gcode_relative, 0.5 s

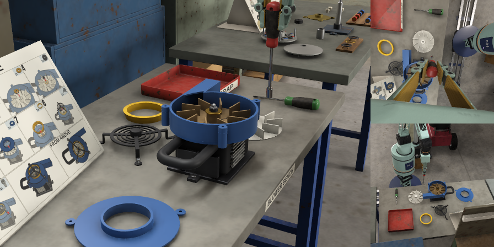R 582 -124 324, -1 -1 -100, -84 54 0, 31. Base. Camera 817 1106 603, -3 -92 -40, -100 3 0

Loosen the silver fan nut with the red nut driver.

G91 G1 X96.3 Y59.4 Z34.5 A0.7 B-0.9 C-35.1 S0.0
